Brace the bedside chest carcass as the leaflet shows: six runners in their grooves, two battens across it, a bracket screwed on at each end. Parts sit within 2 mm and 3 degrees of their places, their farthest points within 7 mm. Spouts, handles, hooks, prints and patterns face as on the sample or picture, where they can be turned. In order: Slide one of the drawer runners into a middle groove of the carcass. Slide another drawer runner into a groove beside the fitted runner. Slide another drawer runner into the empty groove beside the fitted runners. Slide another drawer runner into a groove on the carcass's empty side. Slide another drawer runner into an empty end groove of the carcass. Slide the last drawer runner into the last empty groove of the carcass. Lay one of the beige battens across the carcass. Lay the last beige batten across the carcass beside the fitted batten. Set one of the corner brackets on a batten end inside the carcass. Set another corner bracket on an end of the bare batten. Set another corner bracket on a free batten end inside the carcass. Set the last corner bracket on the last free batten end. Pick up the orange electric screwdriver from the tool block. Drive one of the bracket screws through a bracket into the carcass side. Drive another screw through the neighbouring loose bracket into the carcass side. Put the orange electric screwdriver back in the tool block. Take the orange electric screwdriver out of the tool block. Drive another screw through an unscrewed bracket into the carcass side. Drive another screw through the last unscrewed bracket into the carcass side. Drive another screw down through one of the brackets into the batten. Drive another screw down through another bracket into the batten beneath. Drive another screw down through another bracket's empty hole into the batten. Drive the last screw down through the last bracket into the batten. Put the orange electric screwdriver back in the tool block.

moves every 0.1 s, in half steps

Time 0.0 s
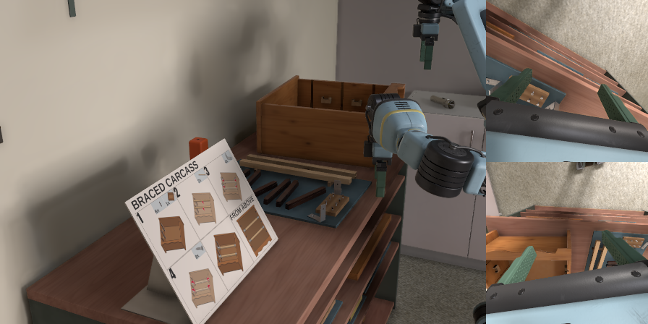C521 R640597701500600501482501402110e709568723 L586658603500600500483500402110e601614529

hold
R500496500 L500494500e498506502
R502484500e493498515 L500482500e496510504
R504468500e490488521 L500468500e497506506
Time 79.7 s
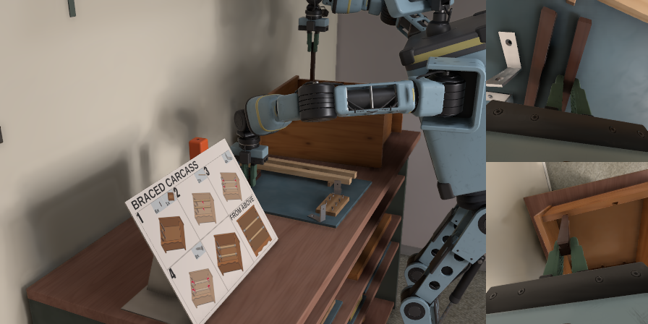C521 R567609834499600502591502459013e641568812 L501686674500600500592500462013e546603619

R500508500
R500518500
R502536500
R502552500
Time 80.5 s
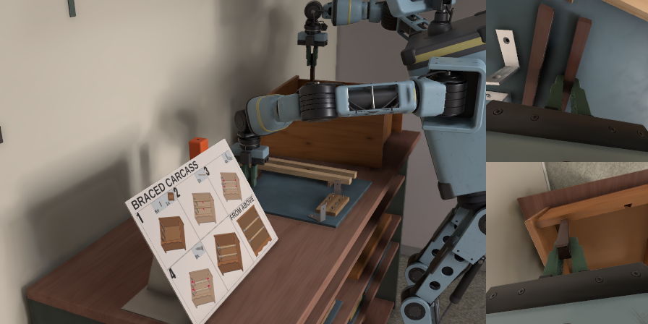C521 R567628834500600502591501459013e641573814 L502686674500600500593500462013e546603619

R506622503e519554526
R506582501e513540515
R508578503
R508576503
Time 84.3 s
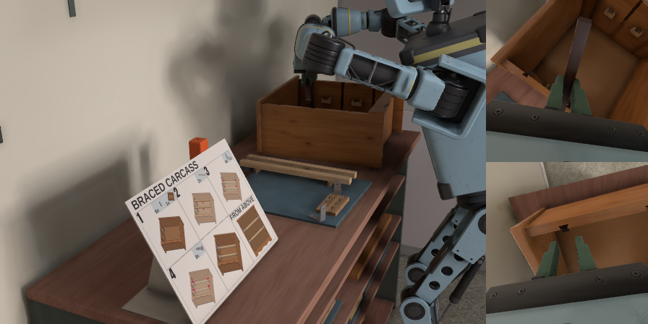C521 R566637833499600501591502459028e642580817 L554620748495577564600503504013e551574635

L544448560520492494500e518472538
L528466540514494497500e512482523
L514482521e507490513
L505494508502500498500
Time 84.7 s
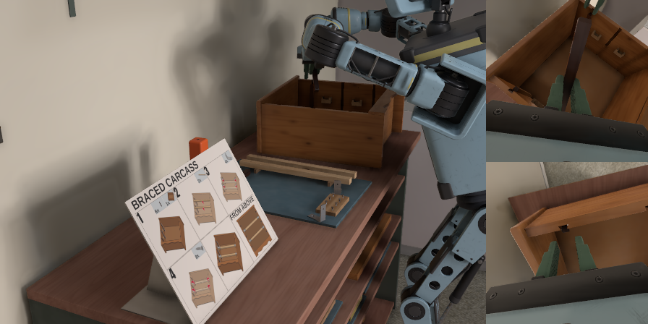C521 R566637833499600501591502459028e642580817 L559613756494572570600501508013e554570641

R500498500 L500498502502500500500
hold
hold
R499496494498490500500
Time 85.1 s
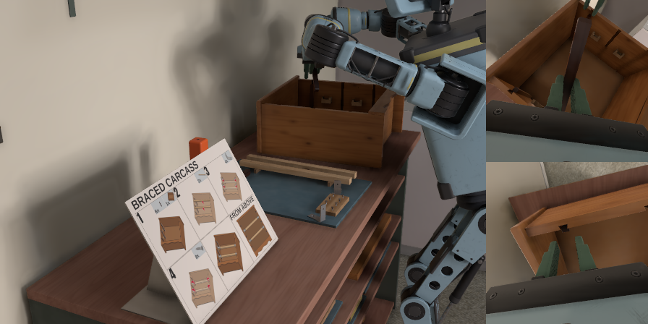C521 R566636833499600501591502460028e642580817 L559613756494571570600501508013e554570641

R499492488496476500500 L500500500
R496484478492458501500
R495478468488442501500
R494472458484426505500
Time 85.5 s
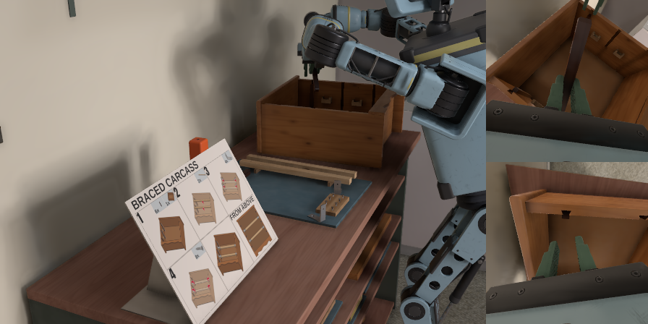C521 R565632827499600493600501495028e642580817 L559613756494571570600501508013e554570641

R493468452483416508500e494490497
R493466452483412510500
R491464453481412514500
R493464452480412518500
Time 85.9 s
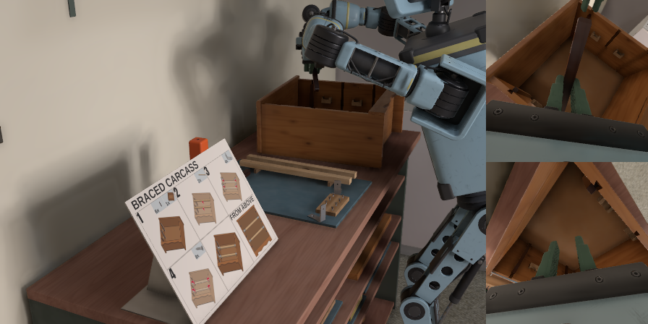C521 R564625817500598478581513557028e640579815 L559613756494571570600501508013e554570641

R493466452482414520516
R493466452482414524500
R493466450480414526500
R493464452479416530500
